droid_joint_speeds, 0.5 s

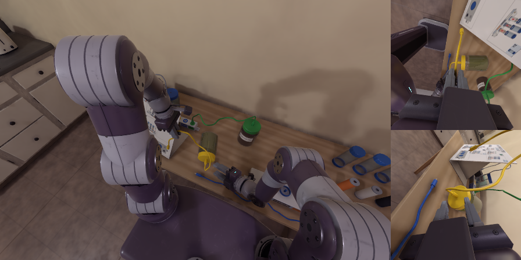R joints -17 22 83 84 -51 -72 -81, 316 62 91, 30 86 -41, 40 27 88, 40. L joints 27 7 1 134 18 44 53, 307 259 283, 2 -23 -97, 100 7 0, 9. Torso joints 800. Base. Camera 8 32 826, 53 25 -81, 42 -91 0

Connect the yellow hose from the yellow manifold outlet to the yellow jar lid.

[-0.31, 0.43, 0.01, -0.23, 0.52, -0.41, -0.79, 0.57, 0.00, 0.03, -0.01, 0.02, 0.01, -0.03, -0.01, 0.93, 0.007, 0.000, 0.000, 0.000]
